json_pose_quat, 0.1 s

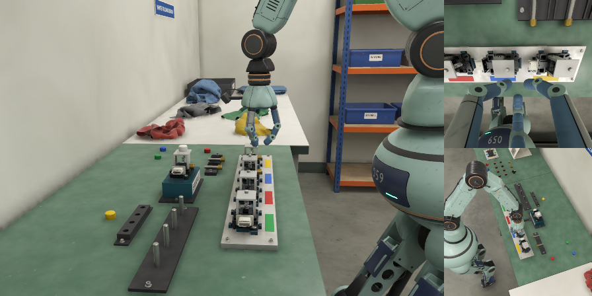R 330 -185 104, -1 1 -100, -71 -70 0, 24, tips 0 -20 147, 18 10 147, -17 10 146. Base. Camera 576 793 364, -14 -95 -27, -99 15 -2
{"arm": {"position": [0.330, -0.185, 0.104], "rotation": [0.004, -0.923, 0.384, 0.005], "gripper": 0.024, "thumb": [0.000, -0.020, 0.147], "index": [0.018, 0.010, 0.147], "middle": [-0.017, 0.010, 0.146]}, "base": [0.000, 0.000, 0.000]}

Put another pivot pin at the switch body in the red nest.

{"arm": {"position": [0.359, -0.238, 0.104], "rotation": [0.001, -0.924, 0.383, 0.018]}}
